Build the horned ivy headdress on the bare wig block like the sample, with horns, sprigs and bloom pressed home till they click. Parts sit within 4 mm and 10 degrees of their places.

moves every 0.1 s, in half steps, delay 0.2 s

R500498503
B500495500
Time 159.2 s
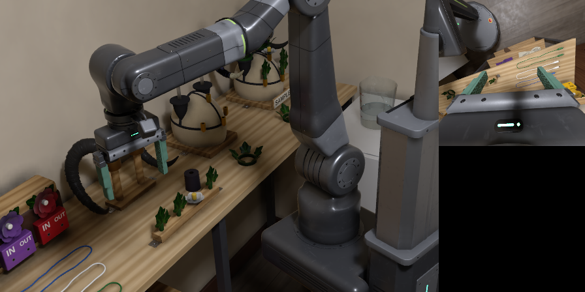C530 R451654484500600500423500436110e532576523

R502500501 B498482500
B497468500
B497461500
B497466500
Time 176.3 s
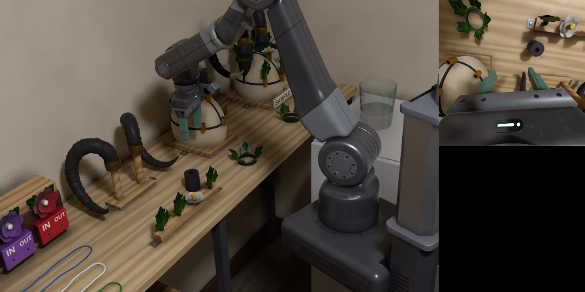C530 R466706616500600500461500408070e518587569

R495554431500494500500
R497540449499496502500
R500524468
R502510487
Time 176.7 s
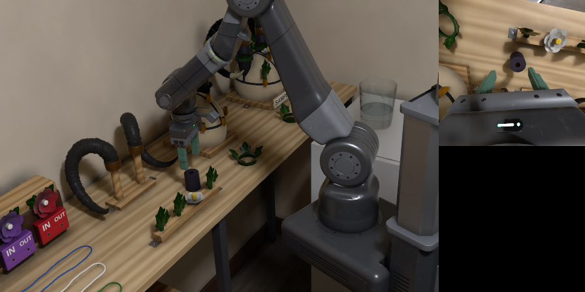C530 R464717602500600501465501406070e513588566

hold
R503498500500498500500
R503498500
R501500498
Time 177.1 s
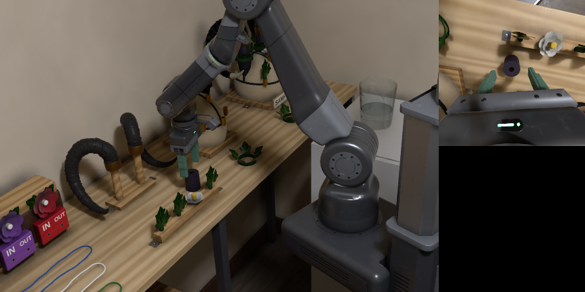C530 R464719600500600500466500406070e512589565

R503510500
R503522500
R504534501
R506538499500500500466
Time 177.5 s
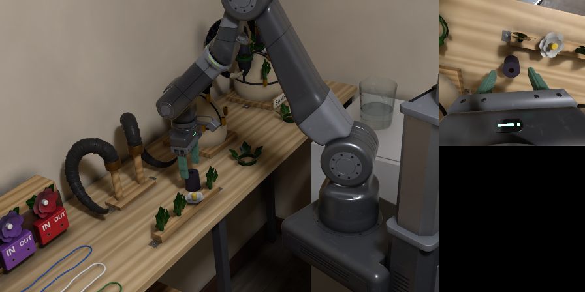C530 R464721600500600500466500406070e511589565

R503530500
R503518500
R503506500
hold
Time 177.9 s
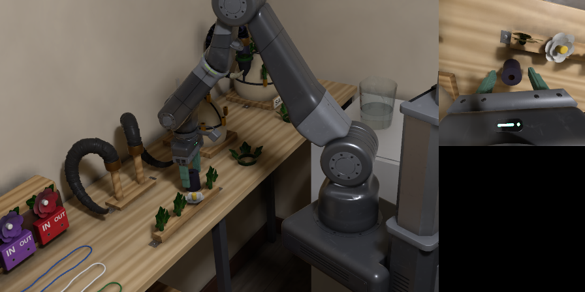C530 R465729600500600500466500406068e505593567

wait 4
R503498500500500500490
hold
hold
R502498501
hold
hold
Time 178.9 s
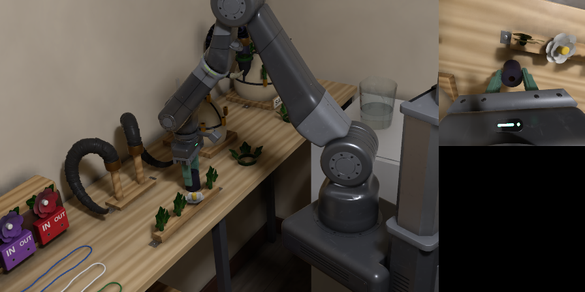C530 R465729600500600500466500406043e505593567

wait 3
R503486500
R504468501
R503442507500496500500
R500422514500492500500
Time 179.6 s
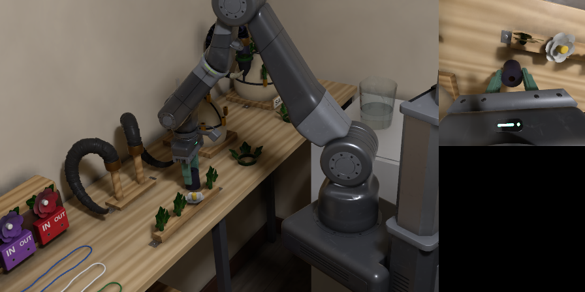C530 R465726600500600500466500406043e508592566

R497412532500490500500
R494412550500488500500
R492414560500484500500
R491416565500484500500
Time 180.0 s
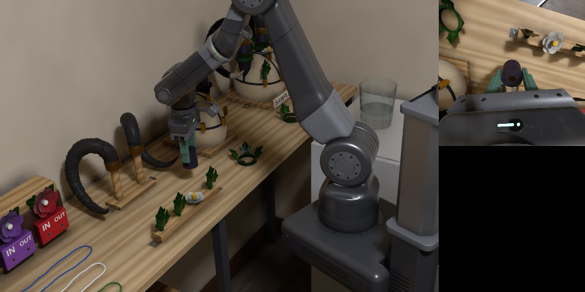C530 R464708607500600500473500404043e518586565

R490416566500484500500
R490416566500484500500
R490416566500484500500
R492418568500484500500
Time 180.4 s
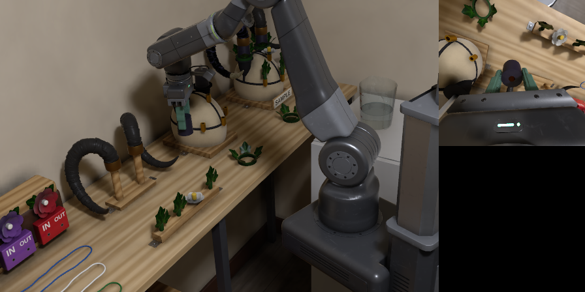C530 R462689621500600500485500401043e522585568

R492420568500486500500
R491422569500486500500
R489432575501484498500
R489446582503484500500
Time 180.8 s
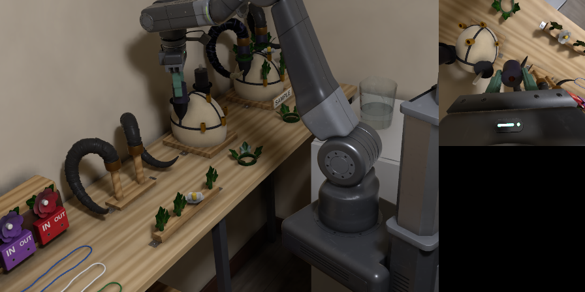C530 R460674634500600499495499400043e523585572

R489468578502486501500
R493488566500490500500
R496502541500494500500
R497510518
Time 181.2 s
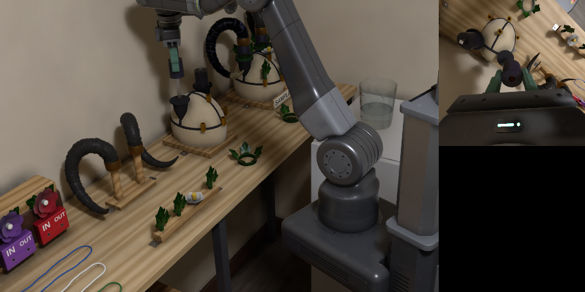C530 R457664653500600500507500400043e517592584

R500506503502498501500
hold
hold
R501500498
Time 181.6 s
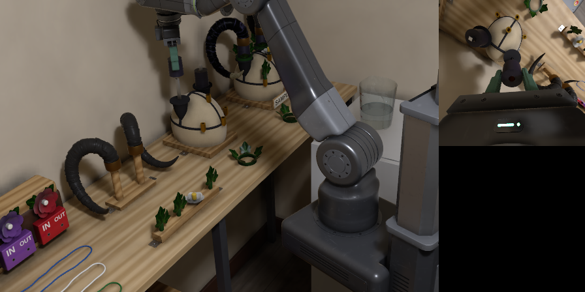C530 R457665656500600500509500400043e516593585

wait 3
R501498498
hold
hold
R502504497
R502510497
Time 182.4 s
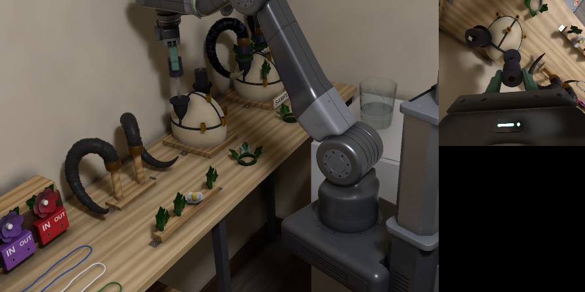C530 R456666656500600500509500400043e515594585

R501516498
R503522500
R503532500
R501546498
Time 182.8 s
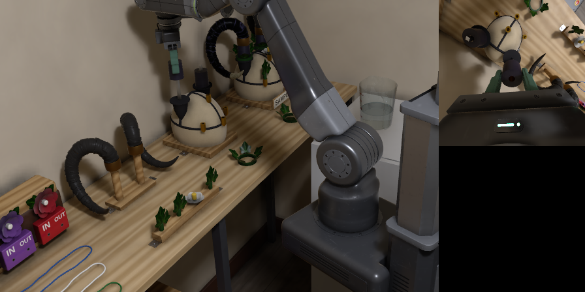C530 R457669655500600500509500400043e515594585

R501552498
R501550498
R501544498
R501536498
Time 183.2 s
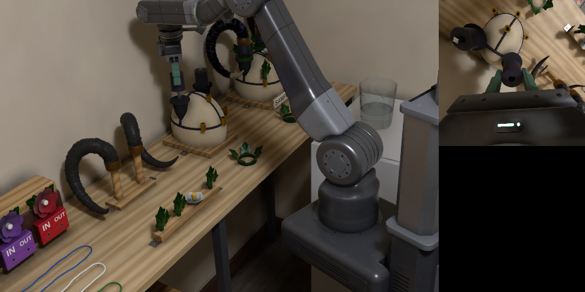C530 R457679655500600500509500400043e514595587

R501524498
R501512498
hold
hold
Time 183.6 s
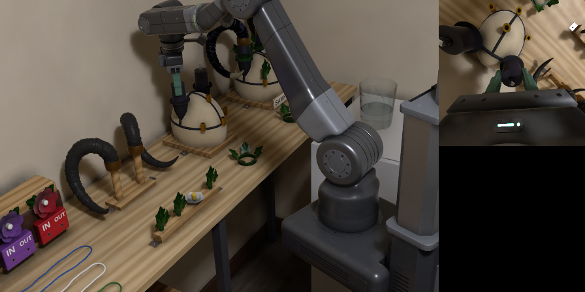C530 R457686655500600500509500400043e512596588

R503500500500500500516
hold
hold
R501498498
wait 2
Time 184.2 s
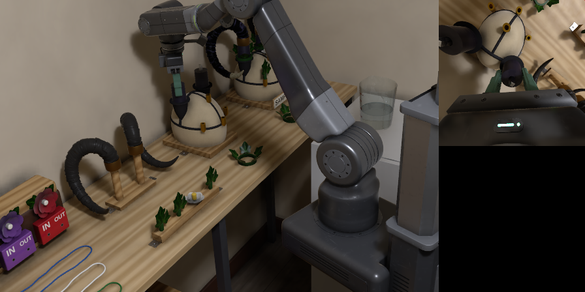C530 R457686655500600500509500400059e512597588

hold
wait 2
R503486500
R503470500
R502444497
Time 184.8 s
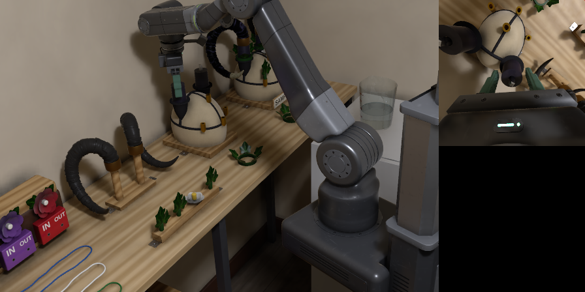C530 R456685655500600500509500400059e512596588

R504428491500498500475
R511432474500492500500
R518452449500484500500
R527482423500476500500
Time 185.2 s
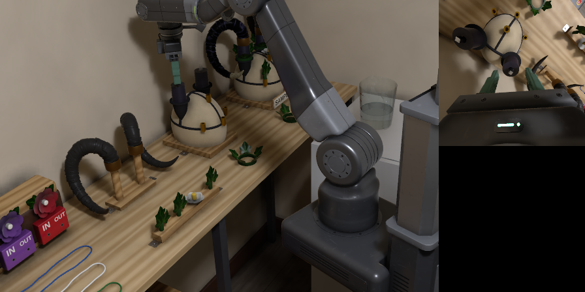C530 R457672653500600500512500401059e516593584

R534508406500470500500
R535530405500470500500
R533546408500470500500
R531558414498468499500
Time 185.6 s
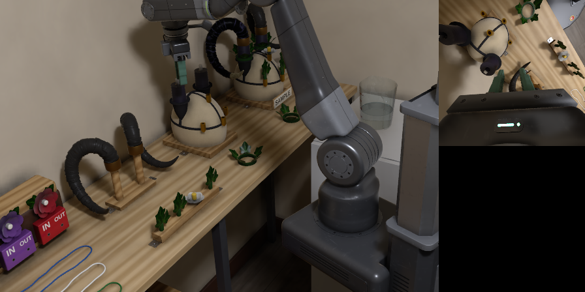C530 R463673634500600501532501405034e525584572

R530564416498468499500
R530568416499470502500
R530566416499470502500
R531566417500468500500
